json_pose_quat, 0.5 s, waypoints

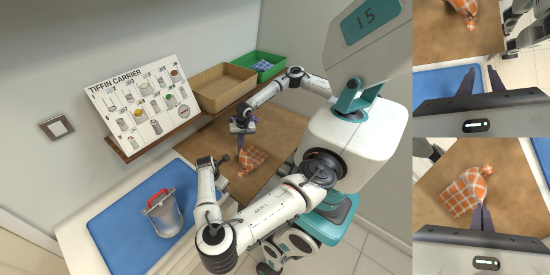R 452 3 109, 0 0 -100, 70 71 0, 3. L 352 280 115, 0 -31 -95, -100 0 0, 39. Base. Camera 30 641 900, 54 -49 -69, -70 -71 -5
{"right": {"position": [0.452, 0.003, 0.109], "rotation": [0.001, 0.378, 0.926, -0.001], "gripper": 0.003}, "left": {"position": [0.352, 0.280, 0.115], "rotation": [0.111, 0.699, -0.698, 0.111], "gripper": 0.039}, "base": [0.000, 0.000, 0.000]}

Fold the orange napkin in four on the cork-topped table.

{"right": {"position": [0.443, -0.023, 0.119], "rotation": [0.001, 0.497, 0.868, -0.001]}}
